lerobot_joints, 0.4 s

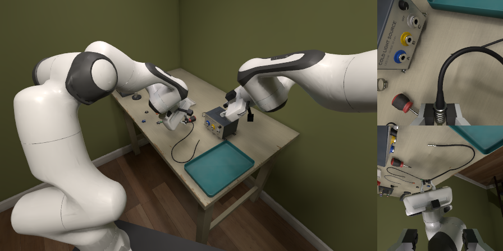R joints 24 8 8 116 57 40 -95, 583 29 281, 9 70 -71, -100 8 -4, 52. L joints -23 23 32 120 39 33 42, 663 231 117, 15 -54 -83, -90 27 -34, 13. Camera -81 21 725, 75 19 -64, 25 -97 0
{"right_j1.pos": 23.6, "right_j2.pos": 8.0, "right_j3.pos": 8.4, "right_j4.pos": 115.9, "right_j5.pos": 56.9, "right_j6.pos": 39.6, "right_j7.pos": -95.1, "right_grip.pos": 65, "left_j1.pos": -23.0, "left_j2.pos": 23.5, "left_j3.pos": 31.9, "left_j4.pos": 120.2, "left_j5.pos": 38.8, "left_j6.pos": 32.6, "left_j7.pos": 41.6, "left_grip.pos": 16}

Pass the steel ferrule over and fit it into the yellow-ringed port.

{"right_j1.pos": 22.3, "right_j2.pos": 12.4, "right_j3.pos": 11.2, "right_j4.pos": 113.6, "right_j5.pos": 69.8, "right_j6.pos": 38.0, "right_j7.pos": -119.8, "right_grip.pos": 60, "left_j1.pos": -36.8, "left_j2.pos": 24.9, "left_j3.pos": 45.0, "left_j4.pos": 122.0, "left_j5.pos": 58.8, "left_j6.pos": 37.3, "left_j7.pos": 20.8, "left_grip.pos": 0}
